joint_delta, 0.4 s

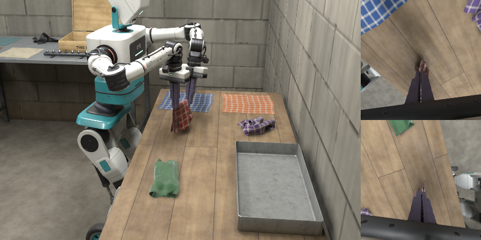R joints 94 54 -79 117 99 -100 -10, 399 -218 156, 2 3 -100, -96 28 -1, 3. L joints 99 4 -91 80 106 -78 -31, 431 -107 135, -7 -24 -97, 96 -28 0, 4. Torso joints 328. Base. Camera 914 -1910 876, -25 88 -41, 96 28 0

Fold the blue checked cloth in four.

R495512500475491484322498 L520499482570474554707502 T501 B500500500
